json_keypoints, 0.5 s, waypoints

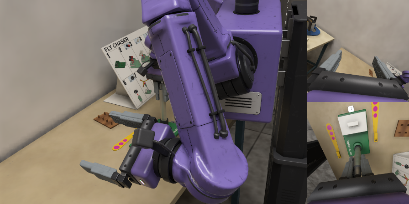R 324 -60 149, 0 0 -100, 97 -24 0, 21. L 250 482 350, 97 -22 -7, -17 -89 43, 94. Base. Camera -3 872 670, 32 -82 -48, -94 -32 -8
{"right": {"points": [323.7, -59.8, 268.7, 303.4, -55.0, 148.7, 343.6, -64.9, 148.6]}, "left": {"points": [133.2, 508.7, 358.1, 240.2, 431.6, 374.3, 259.7, 532.6, 325.2]}, "base": [0.0, 0.0, 0.000]}

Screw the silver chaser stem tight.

{"right": {"points": [325.3, -57.3, 268.5, 324.9, -39.6, 148.5, 325.3, -74.9, 148.5]}, "left": {"points": [133.9, 510.2, 357.2, 240.9, 433.2, 373.5, 260.4, 534.1, 324.2]}}
